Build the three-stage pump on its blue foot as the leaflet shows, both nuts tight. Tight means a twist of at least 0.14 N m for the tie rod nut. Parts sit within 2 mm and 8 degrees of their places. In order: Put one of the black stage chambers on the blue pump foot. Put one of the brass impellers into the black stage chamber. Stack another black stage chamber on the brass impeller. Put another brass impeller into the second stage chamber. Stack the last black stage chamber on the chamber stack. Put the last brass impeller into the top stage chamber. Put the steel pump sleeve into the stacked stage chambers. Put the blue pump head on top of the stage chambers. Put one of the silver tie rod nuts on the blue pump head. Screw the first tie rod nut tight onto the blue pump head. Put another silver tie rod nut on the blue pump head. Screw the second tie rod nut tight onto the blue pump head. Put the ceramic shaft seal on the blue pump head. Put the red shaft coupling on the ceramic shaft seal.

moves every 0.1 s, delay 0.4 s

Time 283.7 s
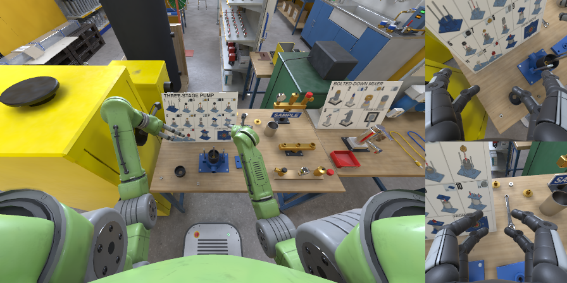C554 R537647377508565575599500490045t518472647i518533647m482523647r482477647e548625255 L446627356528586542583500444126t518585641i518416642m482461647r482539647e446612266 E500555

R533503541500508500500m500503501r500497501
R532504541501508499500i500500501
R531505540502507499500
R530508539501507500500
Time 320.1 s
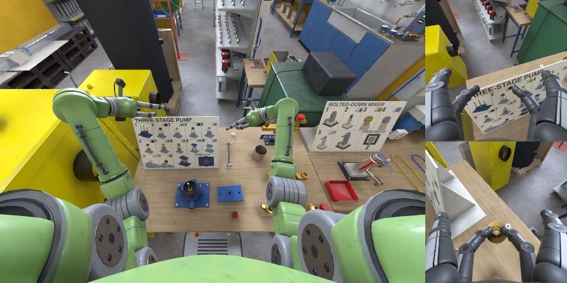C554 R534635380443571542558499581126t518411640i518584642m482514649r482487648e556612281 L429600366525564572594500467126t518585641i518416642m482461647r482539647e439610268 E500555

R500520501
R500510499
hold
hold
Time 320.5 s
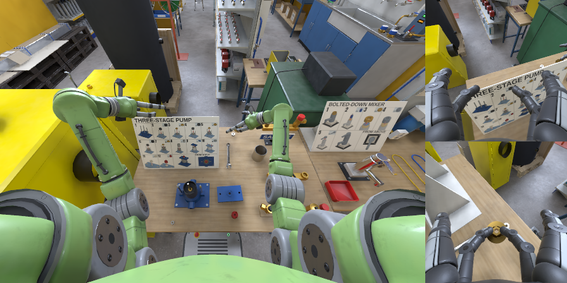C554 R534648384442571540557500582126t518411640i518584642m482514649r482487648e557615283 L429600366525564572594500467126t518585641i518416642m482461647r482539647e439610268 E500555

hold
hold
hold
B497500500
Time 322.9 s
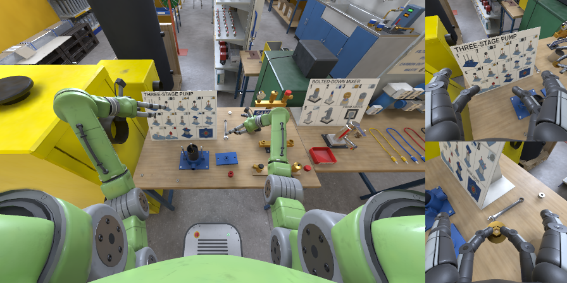C555 R534653384442571541558500582126t518411640i518584642m482514649r482487648e557616282 L429601365525564572594500467126t518585641i518416642m482461647r482539647e439610267 E500555

hold
R490495493500504500500
R478490485500509500500
R467487478500513500500
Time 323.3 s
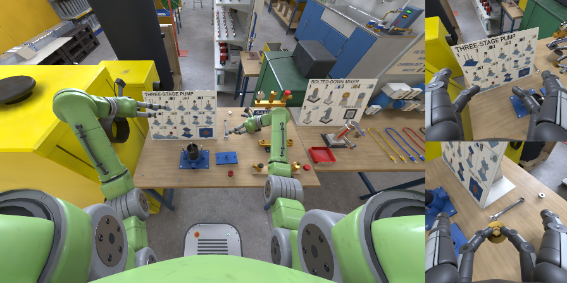C554 R534652385442571541558500582126t518411640i518584642m482514649r482487648e557616284 L429600366525564573594500467126t518585641i518416642m482461647r482539647e439610269 E500555

R461484476500516500500
R458483476500517499500
R458483476500517500500
R458484476500517500500
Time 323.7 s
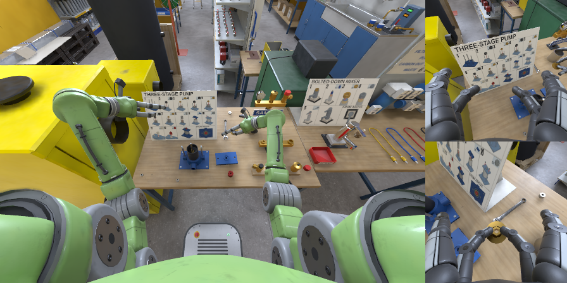C554 R528650381446571546565500576126t518411640i518584642m482514649r482487648e554618278 L429600365525564572594500467126t518585641i518416642m482461647r482539647e439610267 E500555

R458484476500517500500
R457483476500517500500
R457483475500518501500
R457482475500518501500
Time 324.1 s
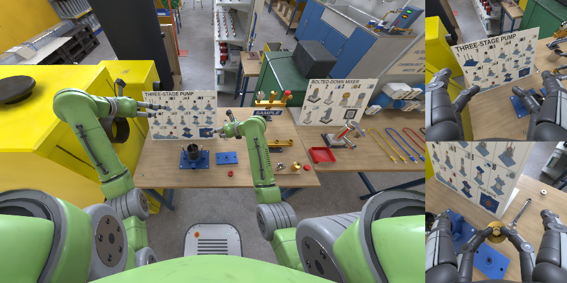C554 R511643372460571558582499557126t518411640i518584642m482514649r482487648e548619264 L429600366525564572594500467126t518585641i518416642m482461647r482539647e440610268 E500555

R458483476500517500500
R460485478499516500500
R464486480499515500500
R474491484500511500500
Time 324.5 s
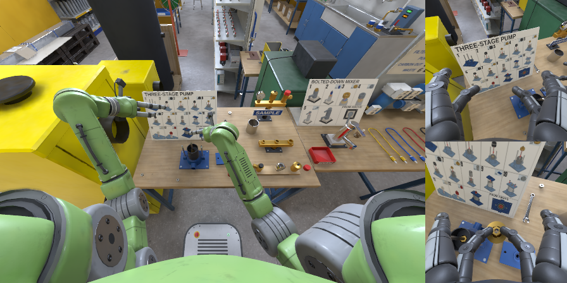C554 R492636361477571566594499533126t518411640i518584642m482514649r482487648e544617257 L429600366525564572594500467126t518585641i518416642m482461647r482539647e439610268 E500555

R483497489500507501500
R493500494
R499499497500501500500
hold
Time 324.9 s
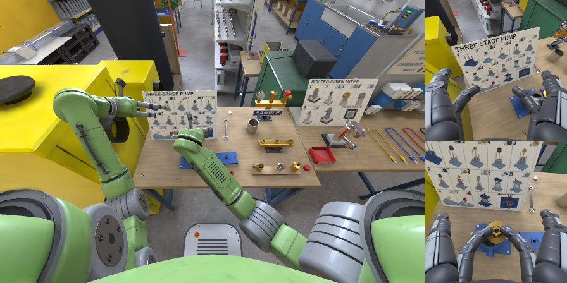C554 R476630352493572570599499511126t518411640i518584642m482514649r482487648e535613260 L429600366525564572594500467126t518585641i518416642m482461647r482539647e440610268 E500555

hold
hold
hold
hold
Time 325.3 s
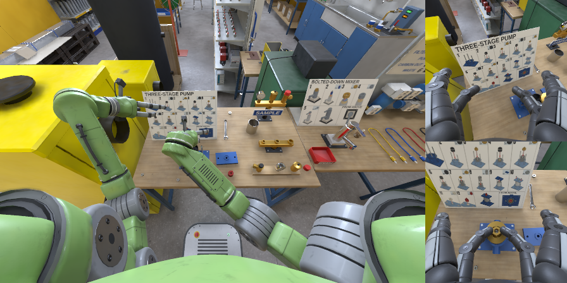C554 R473630351497571570600499506126t518411640i518584642m482514649r482487648e532612261 L429600366525564572594500467126t518585641i518416642m482461647r482539647e440610268 E500555

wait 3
R502503501500501501500
R502506503499502501500
R502507502
R501508500
R501509499
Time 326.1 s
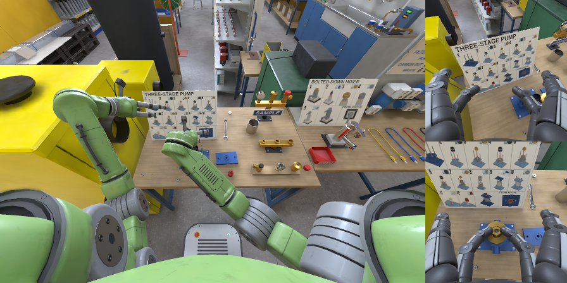C554 R473630351496571570600499506126t518411640i518584642m482514649r482487648e531612261 L429600366525564572594500467126t518585641i518416642m482461647r482539647e440610268 E500555

R501511499
R501518499
R501526499
R501526499
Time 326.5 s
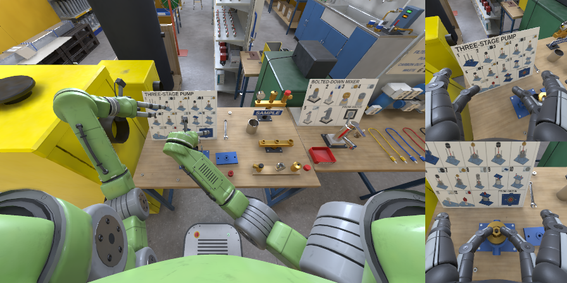C554 R474633352497572569600500504126t518411640i518584642m482514649r482487648e531612261 L429600366525564572594500467126t518585641i518416642m482461647r482539647e440610268 E500555

R501523499
R501516499
R501511499
hold
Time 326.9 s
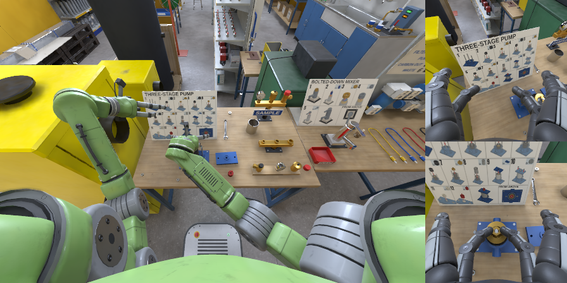C554 R473641352497572569600500504126t518411640i518584642m482514649r482487648e532615260 L429600366525564572594500467126t518585641i518416642m482461647r482539647e439610268 E500555

R501501499
hold
hold
Rt500501500m500506500r500494500
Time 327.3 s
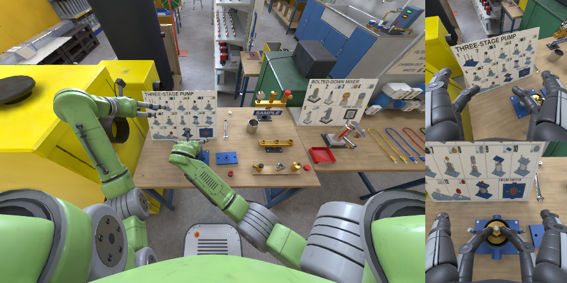C554 R474649352497572569600500504126t518411640i518584642m482514649r482487648e533618259 L429600366525564572594500467126t518585641i518416642m482461647r482539647e440610268 E500555

Rm500508500r500492500
hold
Rt500499500m500505500
Rm500500499r500499500
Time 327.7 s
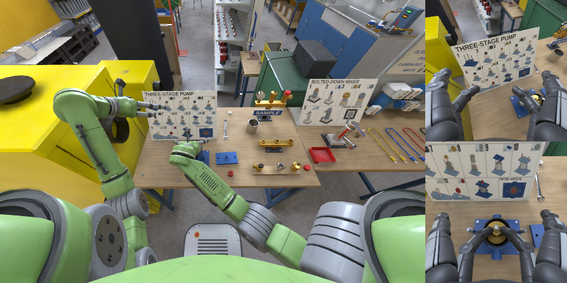C554 R474650352497572569600500504126t518411640i518584642m482514649r482487648e534618259 L429600366525564572594500467126t518585641i518416642m482461647r482539647e440610268 E500555

Rm500497500r500501500
Rt500501501m500496500r500503500
Rm500497500r500504500
Rt500501500m500499500r500503500
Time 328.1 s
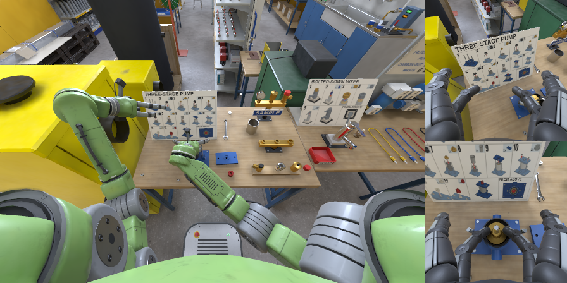C554 R474649352497572569600500504126t518412640i518584642m482520648r482481648e534618259 L429600366525564572594500467126t518585641i518416642m482461647r482539647e440610268 E500555

Rt500501500m500501499r500500499
Rm500502499r500498499
Rt500499500
R501498499
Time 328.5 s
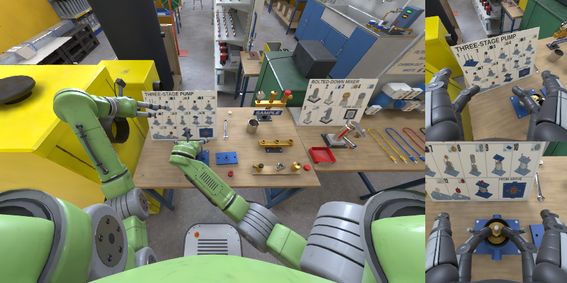C554 R474649352497572569600500505126t518412641i518584642m482517648r482484648e534618259 L429600366525564572594500467126t518585641i518416642m482461647r482539647e440610268 E500555

R501492498
R501486497t500501500
R501484497
R501486498
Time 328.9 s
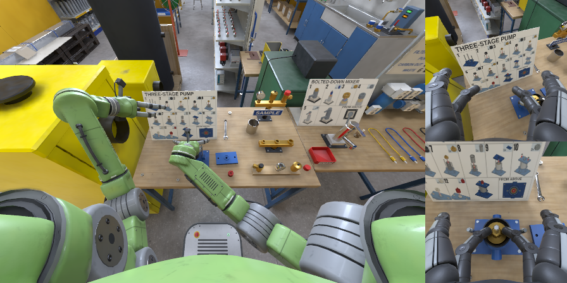C554 R474649352497572569600500504126t518412640i518584642m482519647r482483647e534618259 L429600366525564572594500467126t518585641i518416642m482461647r482539647e440610268 E500555

R501492498
R501497499t500499500
hold
hold
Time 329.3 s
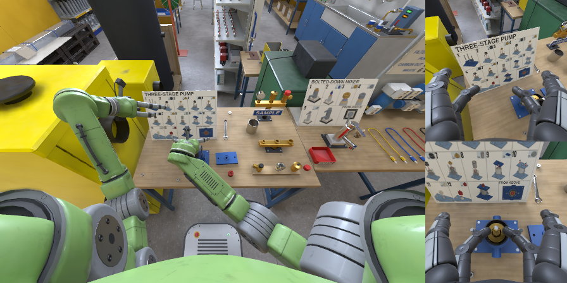C554 R474644351497572569600500505126t518413641i518584642m482519647r482483647e533616259 L429600366525564572594500467126t518585641i518416642m482461647r482539647e440610268 E500555

R502492488500494500500t500517506i500487504m500522500r500478500
R505486478500487500500t500523506i500481504m500529499r500469499
R517486481499485500500t500523504i500480504m500526499r500473499
R531489493498487500500t500515501i500484502
